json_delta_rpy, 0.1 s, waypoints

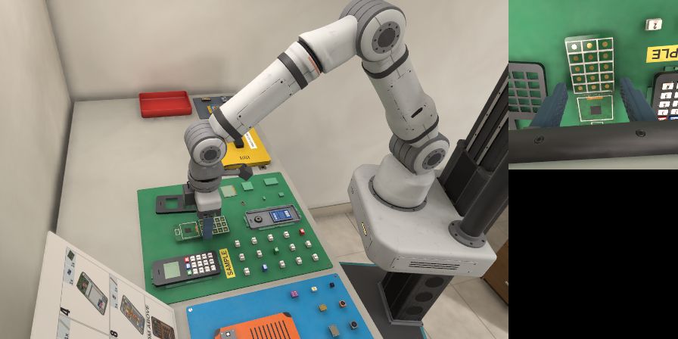R 593 202 26, 0 0 -100, -31 95 0, 61. Camera 533 767 645, -5 -78 -62, -100 -1 9

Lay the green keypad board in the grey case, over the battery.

{"arm": {"position": {"x": 0.0, "y": 0.0, "z": -6.0}, "rotation": {"roll": 0.1, "pitch": -0.2, "yaw": 0.1}}}
